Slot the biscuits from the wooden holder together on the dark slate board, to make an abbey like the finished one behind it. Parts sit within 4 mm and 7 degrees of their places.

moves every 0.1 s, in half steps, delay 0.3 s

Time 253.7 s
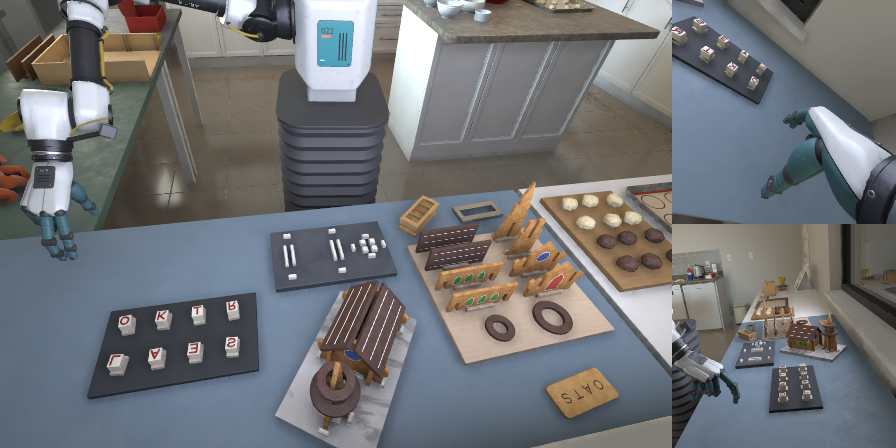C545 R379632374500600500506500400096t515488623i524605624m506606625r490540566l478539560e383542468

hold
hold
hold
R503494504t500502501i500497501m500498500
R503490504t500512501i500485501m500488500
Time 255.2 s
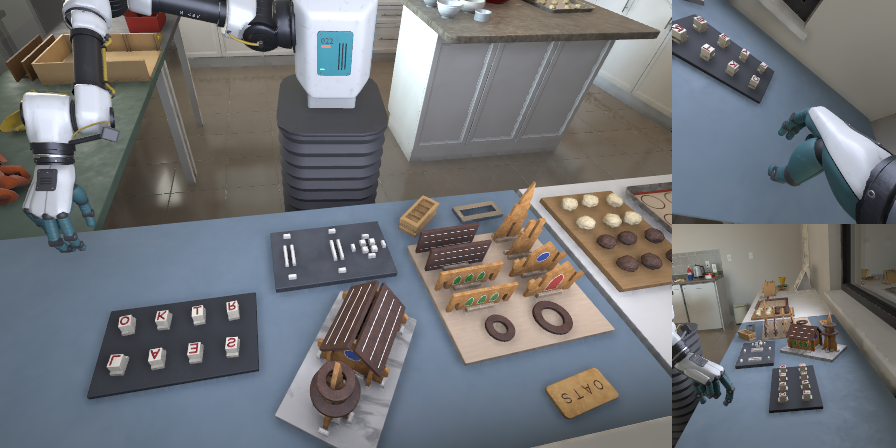C545 R379632374500600500506500400042t515517625i524573626m506575625r490540566l478539560e381546470

R504496505t500506500m500495500
Rt500505500
Rt500502499i500498499m500498499
Rt500501500i500500499m500499500
R504496505t500502500
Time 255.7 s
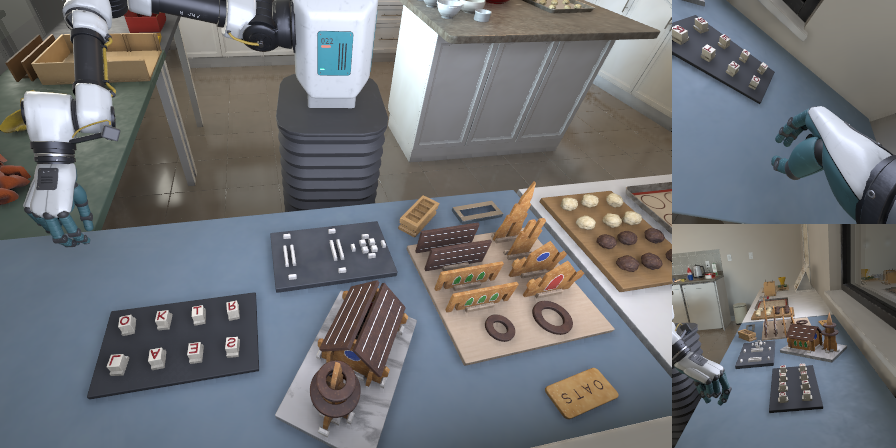C545 R379631374500600500506500400020t515528625i524562626m506564626r490540566l478539560e381546471

R508496506496500498500i500501500
R513498509496500495500
R517498511494498490500
R524496510492496489500
R536496509489496486500
R546494508486496484500
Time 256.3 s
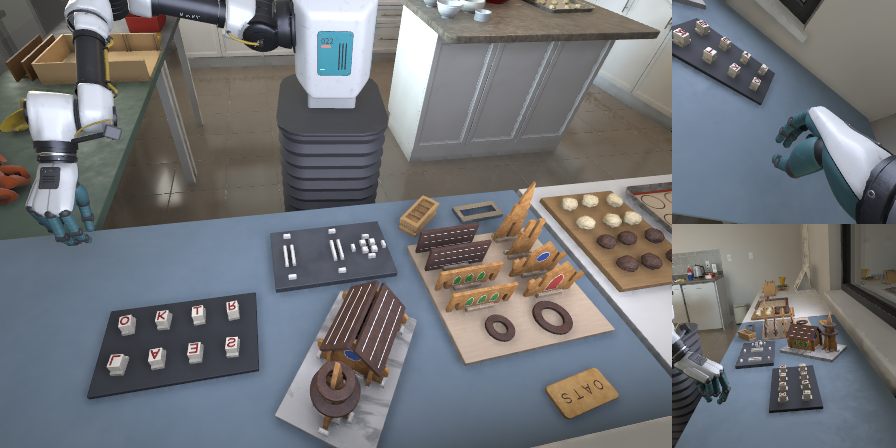C545 R380631375502600498506498400016t515531625i524562625m506563626r490540566l478539560e379550474

R555490503485494481500
R564484499481492479500
R575478494479490480500e492598534
R584472489477488479500e495614531
R589462485474488480500e505606516
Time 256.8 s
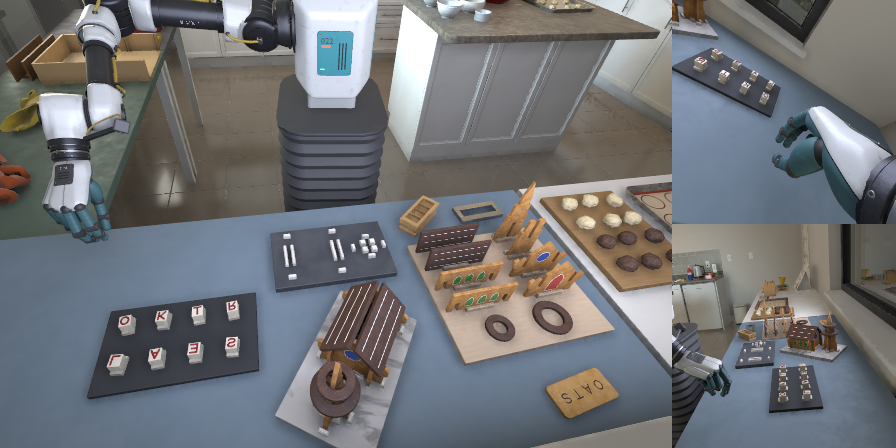C545 R389631375514599490508489401016t515532625i524562625m506563626r490540566l478539560e375560481

R591454481473488482500e512602506
R591446481473488482500e520596497
R588444482475488483500e524592488
R583438482474488485500
R574442487475490487500
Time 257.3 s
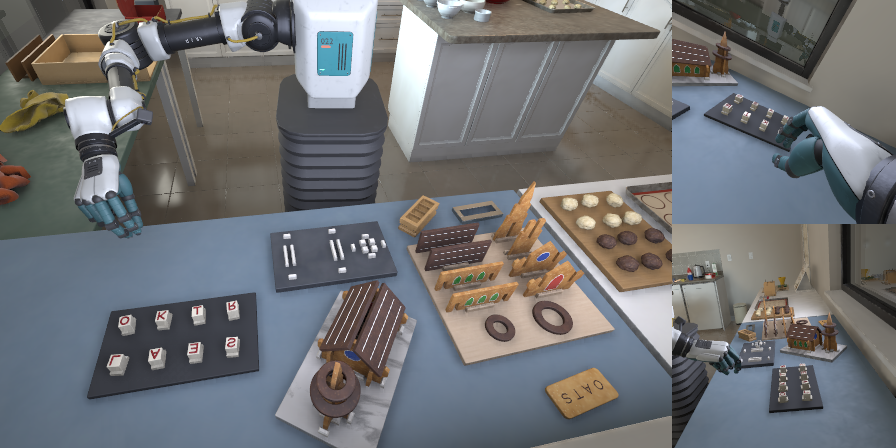C545 R408623372531591473514468406016t515532625i524562625m506563626r490540566l478539560e375584487

R565444488479490489500
R551452493482492491500
R539464495488494494500
R525476499491498495500
R513488500
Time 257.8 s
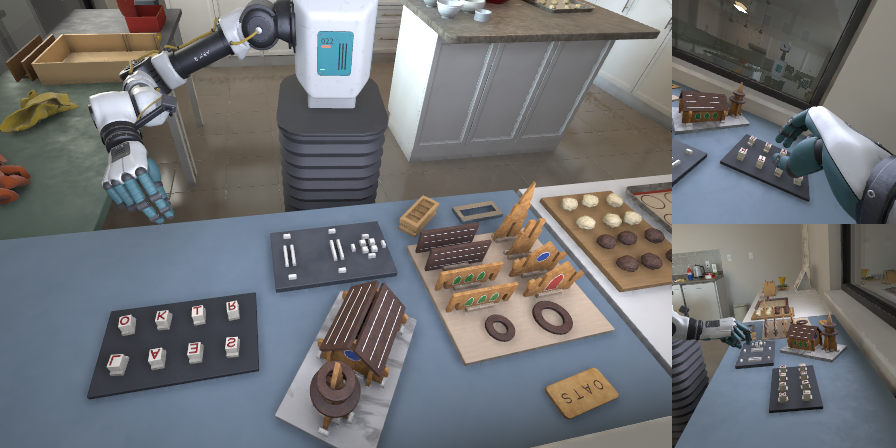C545 R428609368545580460517448416016t515532625i524562625m506563626r490540566l478539560e381604483

hold
hold
hold
hold
hold
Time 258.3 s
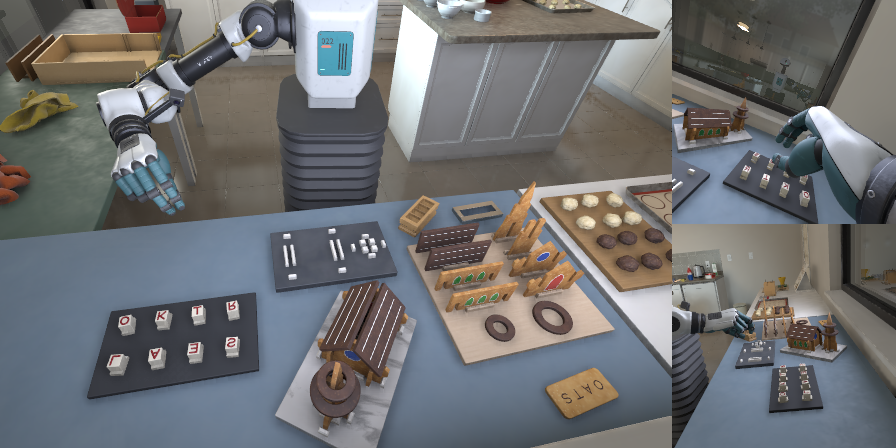C545 R433604367549575456517442420016t515532625i524562625m506563626r490540566l478539560e384608480

R503496499
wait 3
B500501500
B499506501
B497513502
B495522504
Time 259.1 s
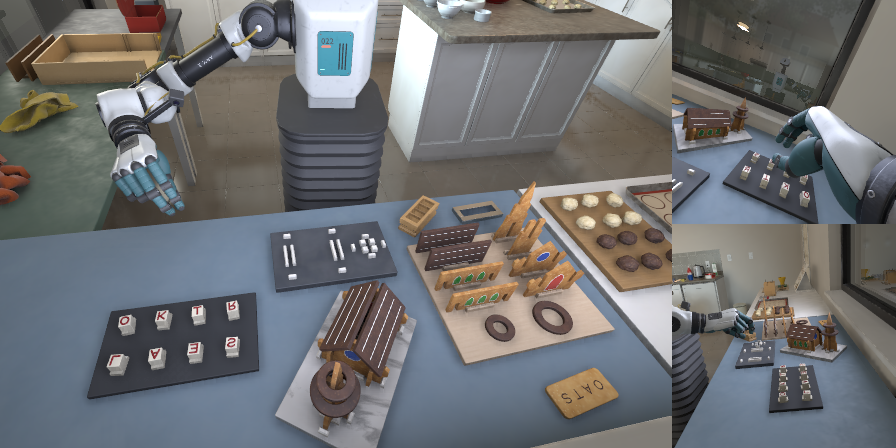C545 R433604367549575456517442420016t515532625i524562625m506563626r490540566l478539560e385609480

B493530505
B492537506
B490544507
B489550509
B487554510
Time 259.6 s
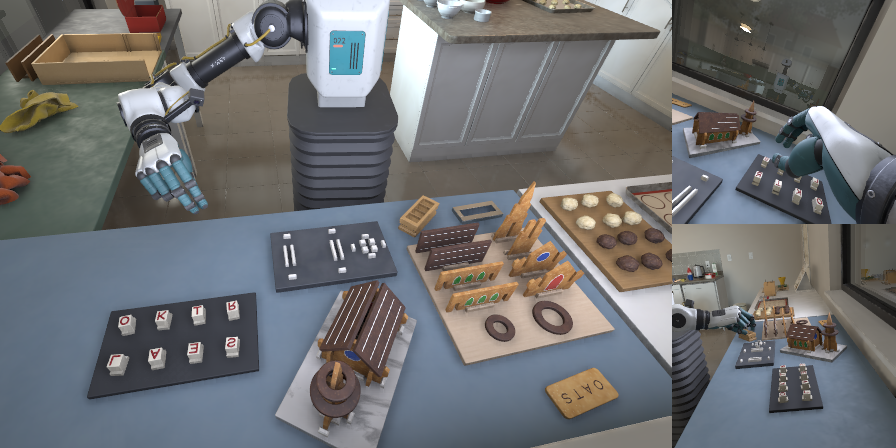C545 R447604369549575457518442420016t515532625i524562625m506563626r490540566l478539560e397609482

B486559510
B486563510
B486565511
B485567512
B484567512
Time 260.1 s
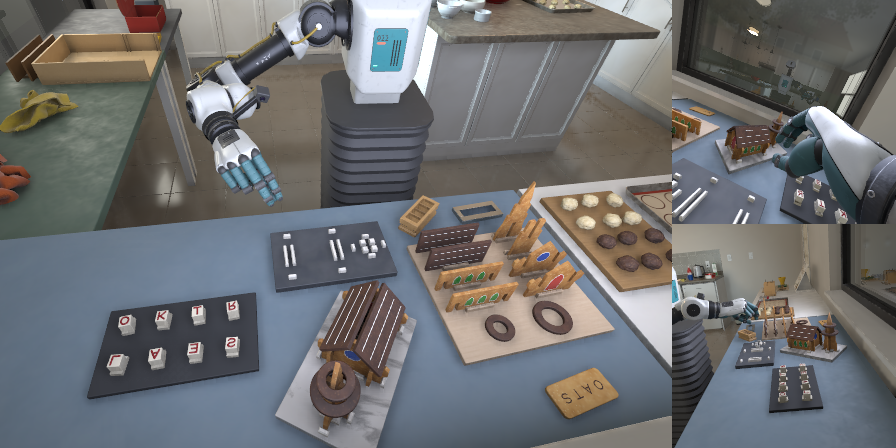C545 R481604376551575458521442421016t515532625i524562625m506563626r490540566l478539560e427609487

B484567511
B485566511
B486564511
B486560511
B487555509
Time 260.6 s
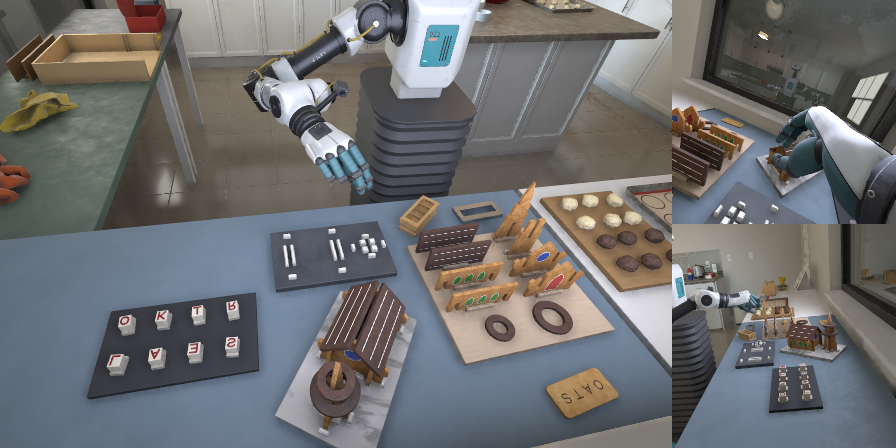C545 R521604385552575461524442422016t515532625i524562625m506563626r490540566l478539560e462609494

B488551508
B490544508
B492537507
B493530505
B495524504
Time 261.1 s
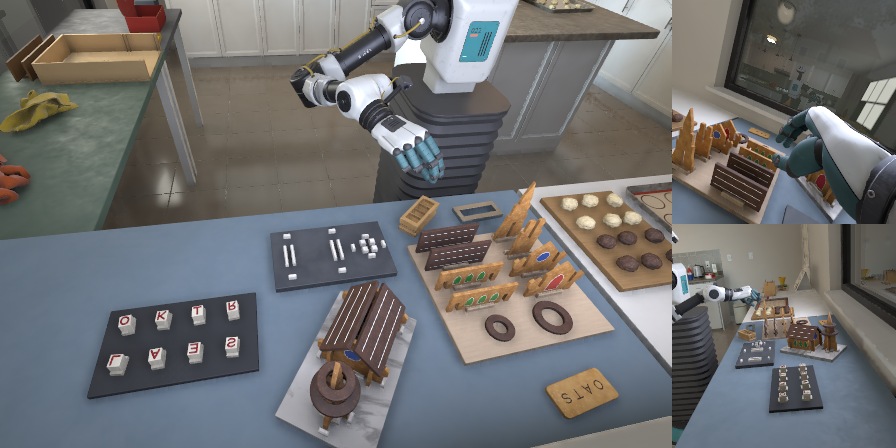C545 R551604394554575462527442423016t515532625i524562625m506563626r490540566l478539560e486608500

B496515503
B498507501
hold
hold
hold
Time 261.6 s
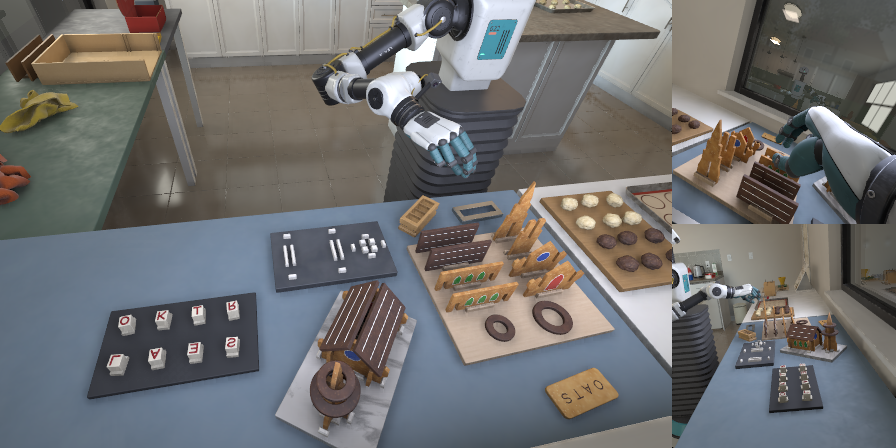C545 R565604398554575463528442423016t515532625i524562625m506563626r490540566l478539560e501608504

hold
hold
hold
hold
hold
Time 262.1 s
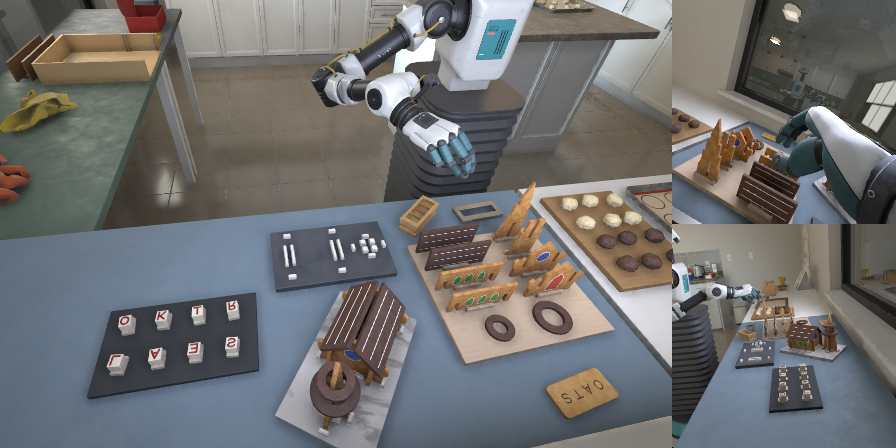C545 R565604398554575463528442423016t515532625i524562625m506563626r490540566l478539560e501609504

R505496498
R512496495502500501500
R520496488505502503500
R528498481508504506500
R541500469512504508500
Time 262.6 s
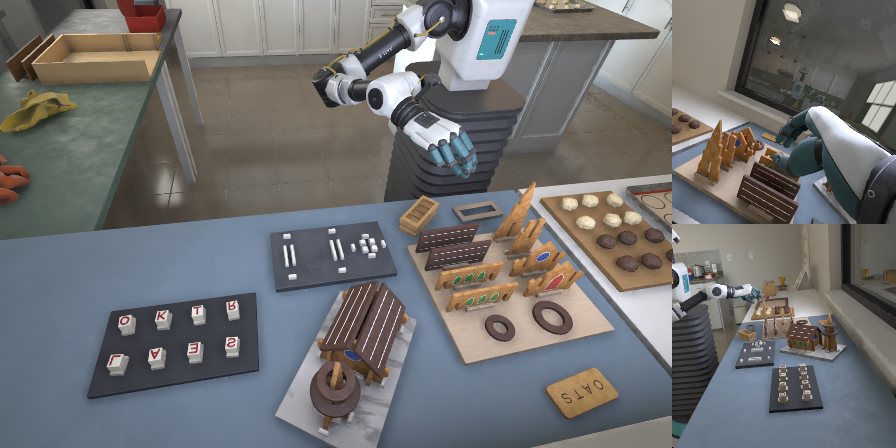C545 R565604398554576463528443423016t515532625i524562625m506563626r490540566l478539560e503611503

R552500459515504510500
R564500450519506512500
R572500443521508515500
R583504435525508517500
R593508429528508519500
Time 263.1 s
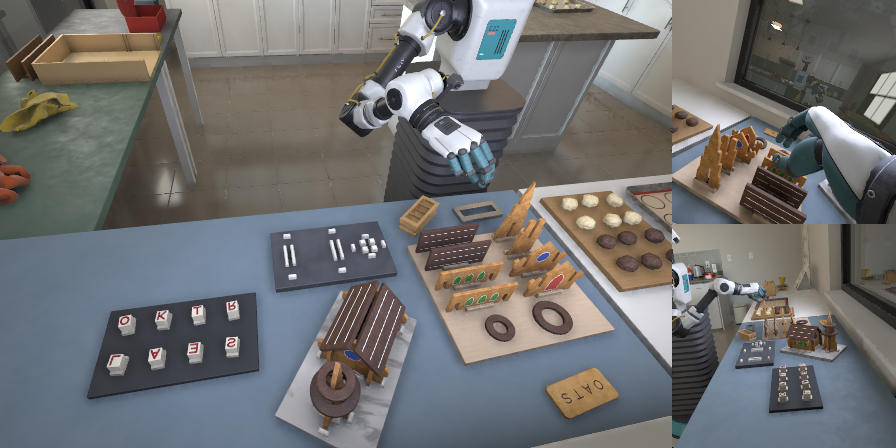C545 R575605390548582470528453416016t515532625i524562625m506563626r490540566l478539560e530627485

R599512425530510520500
R600516423532510521500
R593522429529510522500
R584528433526510520500
R570536444520508517500
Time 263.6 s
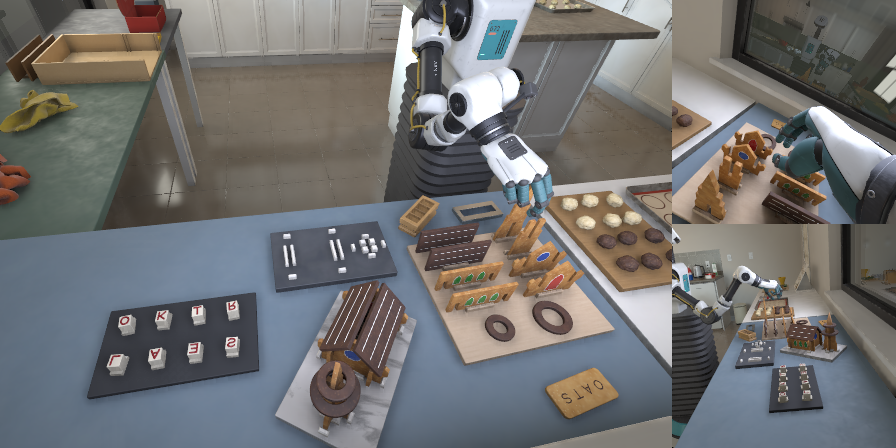C545 R596609373534593488527478406016t515532625i524562625m506563626r490540566l478539560e574618463

R559542451516508513500
R540544466512506508500
R521542481506504505500
R504532493
R501520498
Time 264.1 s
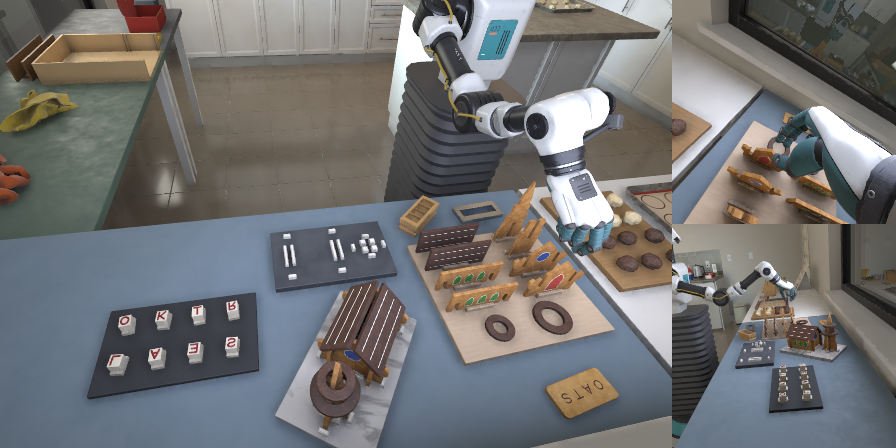C545 R613618360521598504524499403016t515532625i524562625m506563626r490540566l478539560e591599456

R500508500
hold
hold
hold
hold
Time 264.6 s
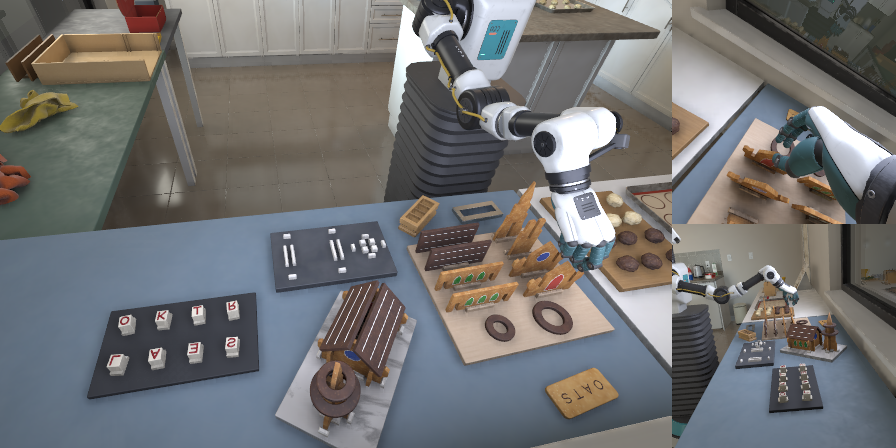C545 R613623359520598505523500403016t515532625i524562625m506563626r490540566l478539560e591599456

hold
hold
R500494504
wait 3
R498504504
R495512504500502500500
R497528505
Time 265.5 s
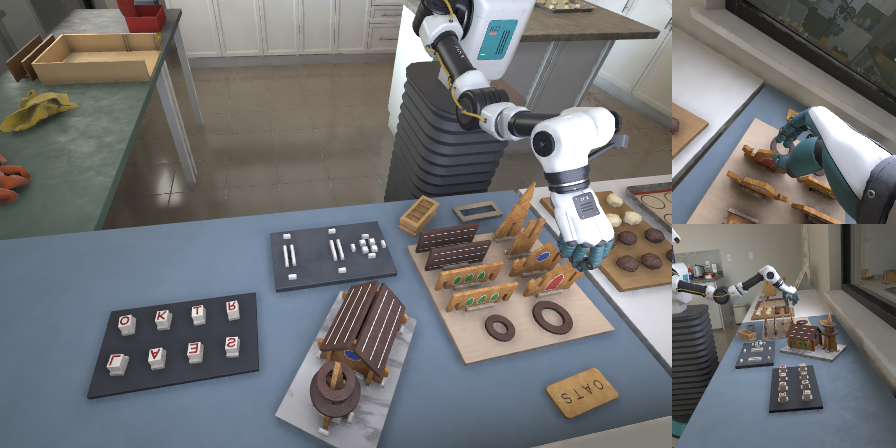C545 R613623359520598505523500403016t515532625i524562625m506563626r490540566l478539560e591599456

R500538504
R503538504
R501526503
hold
hold
